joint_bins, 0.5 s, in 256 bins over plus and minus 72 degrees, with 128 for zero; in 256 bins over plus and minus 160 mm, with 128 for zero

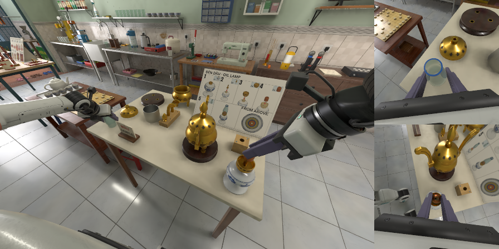R joints 72 39 -50 122 -95 97 17, 422 -84 199, 23 38 -90, 86 -52 0, 27. L joints 90 78 -106 80 -113 44 45, 558 625 41, 53 29 -80, 48 -88 0, 58. Torso joints 292. Base. Camera 151 26 490, 72 23 -65, 30 -95 0

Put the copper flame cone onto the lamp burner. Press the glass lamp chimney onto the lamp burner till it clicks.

120 131 124 131 120 122 126 34 128 128 128 128 128 128 128 93 128 128 128 128
